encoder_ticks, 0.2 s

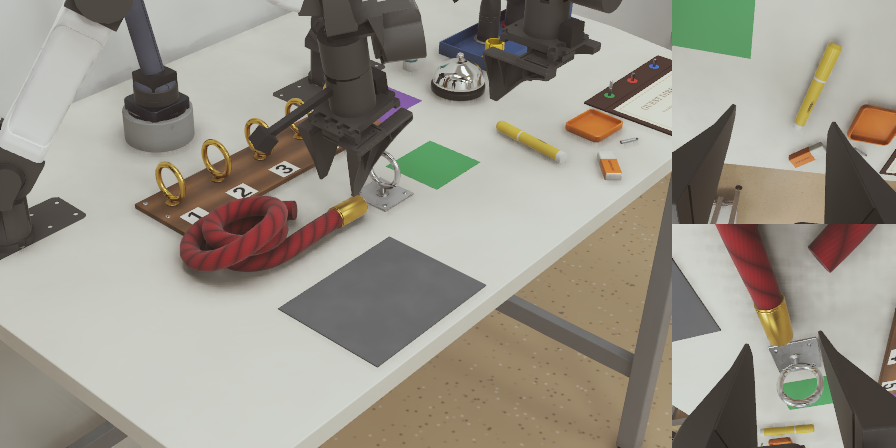R joints 48 31 77 62 82 -39, 339 8 64, 0 22 -97, -100 4 1, 54. L joints 1 24 77 78 91 0, 396 296 113, 1 2 -100, 3 100 2, 75. Camera 1132 -888 794, -55 62 -55, 74 67 1
2597,2400,2925,2755,2977,1610,54,2064,2319,2929,2940,3086,2048,75

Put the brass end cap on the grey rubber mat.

2601,2415,2914,2754,2980,1611,54,2064,2319,2929,2940,3086,2048,75
